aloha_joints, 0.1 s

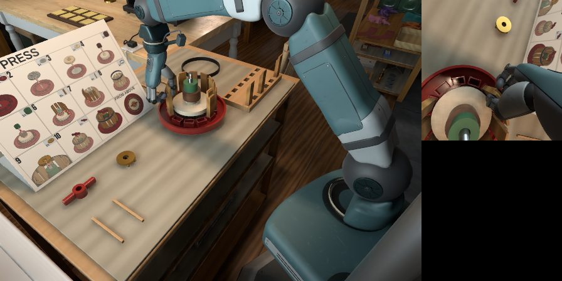R joints -20 35 72 72 -71, 587 162 117, 1 -60 -80, -2 80 -60, 5, tips 19 58 115, 23 77 95, 4 79 100. Torso joints 486. Base. Camera -62 453 572, 61 -40 -68, -54 -84 0
[-0.348, 0.618, 1.264, 1.263, -1.243, 0.05, 0.019, 0.058, 0.115, 0.023, 0.077, 0.095, 0.004, 0.079, 0.100, 0.486, 0.000, 0.000, 0.000]

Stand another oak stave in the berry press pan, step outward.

[-0.348, 0.622, 1.277, 1.244, -1.242, 0.00, 0.020, 0.065, 0.110, 0.023, 0.077, 0.095, 0.004, 0.078, 0.101, 0.486, 0.000, 0.000, 0.000]
